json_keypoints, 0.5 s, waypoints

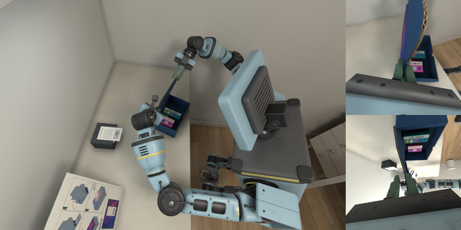R 559 -255 239, 22 75 -63, -97 11 -20, 20. L 592 -53 176, -4 -77 -64, -95 22 -21, 6. Base. Camera 448 401 863, 7 -55 -83, -95 -29 11
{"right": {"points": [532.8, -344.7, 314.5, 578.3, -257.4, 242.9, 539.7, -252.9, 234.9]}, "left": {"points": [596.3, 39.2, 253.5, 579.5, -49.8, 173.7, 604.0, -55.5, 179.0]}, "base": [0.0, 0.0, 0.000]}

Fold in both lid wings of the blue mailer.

{"right": {"points": [560.0, -392.9, 270.6, 605.4, -305.8, 199.0, 566.9, -301.3, 190.9]}, "left": {"points": [596.2, 39.6, 253.3, 582.0, -50.0, 174.1, 601.2, -54.5, 178.3]}, "base": [0.1, -0.1, 0.000]}
